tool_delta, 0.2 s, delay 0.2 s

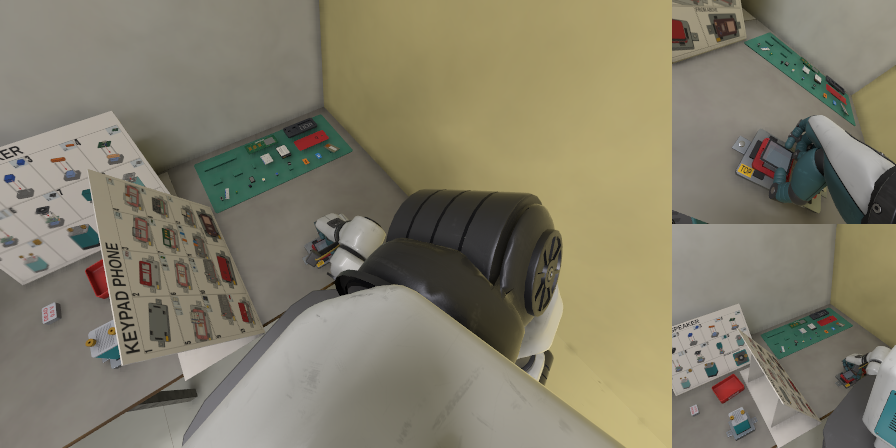R -26 659 316, -6 100 -2, -51 -1 86, 19, tips 17 22 107, 17 68 108, 6 44 71, -10 41 64, -21 40 57. Base. Head -50 60. Camera 684, 0 87 50, 100 0 0

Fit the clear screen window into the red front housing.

R499498504500500500499t500500499i500499500m500500500r500500500l500500500 B500500500 E500500
